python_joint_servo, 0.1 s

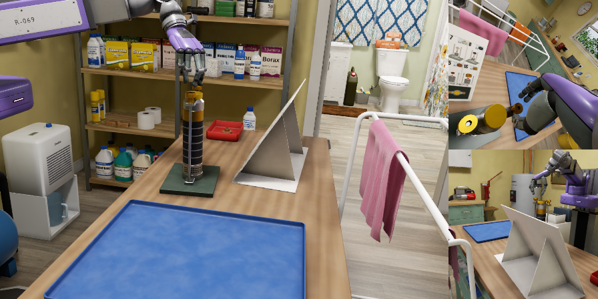R joints -26 102 68 -33 -85 63, 629 177 314, 0 0 -100, 77 -64 0, 36, tips 15 22 122, 24 73 123, 6 73 123, -8 32 79, -18 32 70. Torso joints 705. Base. Camera 908 -838 503, -17 92 -34, 98 19 5
arm.servo_j([-0.452, 1.772, 0.068, -0.582, -1.485, 1.106])
arm.gripper.move(0.036)
arm.move_thumb(0.015, 0.022, 0.122)
arm.move_index(0.024, 0.073, 0.123)
arm.move_middle(0.006, 0.073, 0.123)
arm.move_ring(-0.008, 0.032, 0.079)
arm.move_little(-0.018, 0.032, 0.070)
torso.move(0.705)
base.move(0.000, 0.000, 0.000)

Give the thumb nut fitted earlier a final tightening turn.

arm.servo_j([-0.461, 1.781, 0.059, -0.532, -1.408, 0.967])
arm.move_thumb(0.015, 0.021, 0.122)
arm.move_index(0.024, 0.072, 0.123)
arm.move_ring(-0.008, 0.031, 0.078)
arm.move_little(-0.018, 0.033, 0.070)
